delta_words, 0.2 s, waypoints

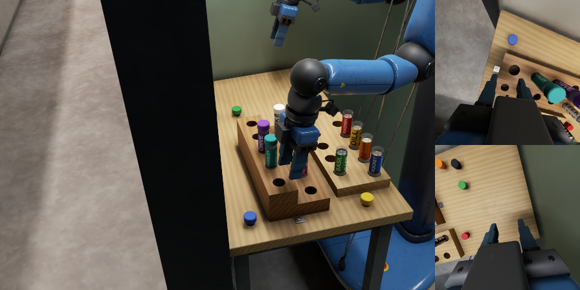R 141 657 1442, -29 96 -2, -8 0 100, 44. L 110 690 828, -16 99 -5, -34 -1 94, 44. Base. Camera 832, -5 60 80, 100 8 0

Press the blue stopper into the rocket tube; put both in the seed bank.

R right 0 L left 40 down 18 near 23 ccw 4 tipright 2 B500500500
